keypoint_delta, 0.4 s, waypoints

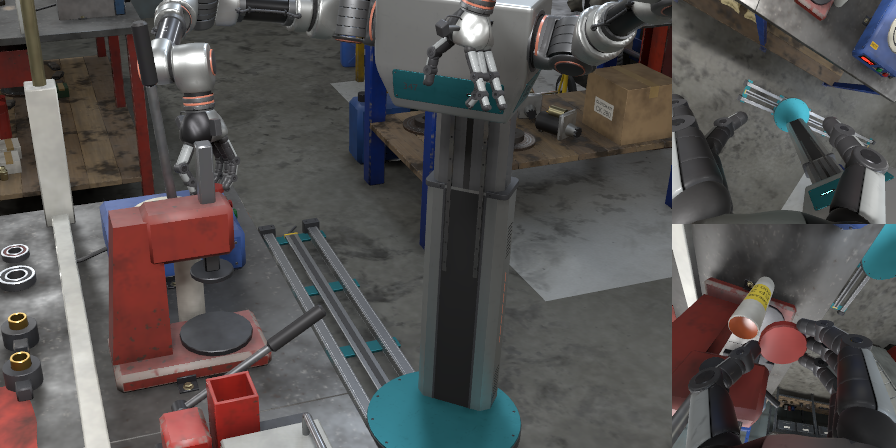R -249 786 1675, 9 97 -21, 75 8 65, 50, tips 0 -35 144, 23 23 146, 0 32 147, -23 23 146. L 209 582 1647, -24 97 -3, -65 -14 75, 87, tips 0 55 145, 23 -102 130, 0 -50 146, -23 -102 130. Base. Camera 1074, 0 46 89, 100 0 0

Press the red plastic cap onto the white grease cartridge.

R534520541539491484493498483t500532489i500487496m500478495r500486496 L463542499492487512448494498t500495500i500499499m500502500r500499499 B500500500
